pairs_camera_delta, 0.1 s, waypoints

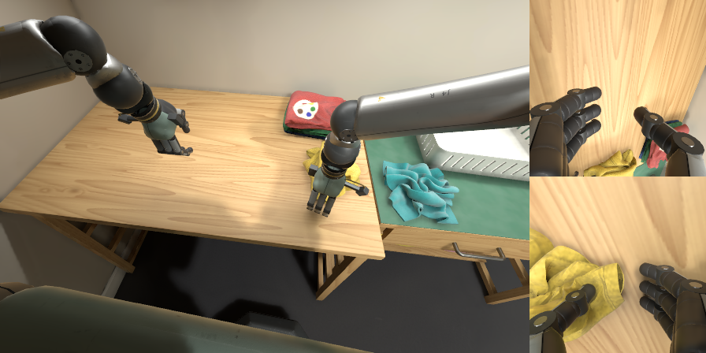R 174 66 683, 4 56 83, -45 75 -49, 53, tips 0 -36 145, 23 34 147, 0 34 147, -23 34 147. L -224 -104 624, 14 24 96, 14 -97 22, 39, tips 0 29 145, 23 -28 147, 0 -28 147, -23 -28 147. Base. Head 10 52. Camera 600, 0 -61 -79

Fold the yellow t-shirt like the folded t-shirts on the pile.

R: position x=+2 y=-2 z=+4 rotation rx=-0.5 ry=-0.2 rz=+0.2 grip=-12 thumb thumb_x=+0 thumb_y=+6 thumb_z=+0 index index_x=+0 index_y=-7 index_z=+0 middle middle_x=+0 middle_y=-7 middle_z=+0 ring ring_x=+0 ring_y=-7 ring_z=+0 | L: position x=+0 y=-1 z=+1 rotation rx=-0.1 ry=+0.2 rz=+0.5 grip=+1 thumb thumb_x=+0 thumb_y=+0 thumb_z=+0 index index_x=+0 index_y=+1 index_z=+0 middle middle_x=+0 middle_y=+1 middle_z=+0 ring ring_x=+0 ring_y=+0 ring_z=+0 | base forward=-1 left=-1 turn_left=+0.1 | head pan=-0.7 tilt=+0.1
